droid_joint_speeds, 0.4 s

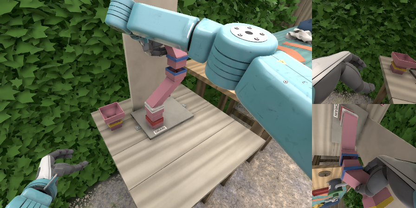R joints 117 9 -90 49 -138 101 143, 717 -272 331, 5 -98 -17, 67 16 -73, 30, tips 13 18 124, 21 62 124, 5 62 124. L joints 28 30 -37 125 -8 -68 108, 564 123 68, 50 -59 -64, -77 -64 -1, 57, tips 15 -11 125, 21 -83 126, 4 -83 126. Torso joints 143. Base. Head -20 40. Camera 225 -30 523, 72 -27 -64, -35 -94 0

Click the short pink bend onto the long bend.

[0.01, -0.01, 0.01, -0.02, 0.02, 0.01, -0.03, 0.85, 0.000, 0.000, 0.000, 0.000, 0.000, 0.000, 0.000, 0.000, 0.000, 0.00, 0.00, 0.00, 0.00, 0.00, 0.00, 0.00, 0.41, 0.000, 0.000, 0.000, 0.000, 0.000, 0.000, 0.000, 0.000, 0.000, 0.000, 0.000, 0.000, 0.000, 0.00, 0.00]
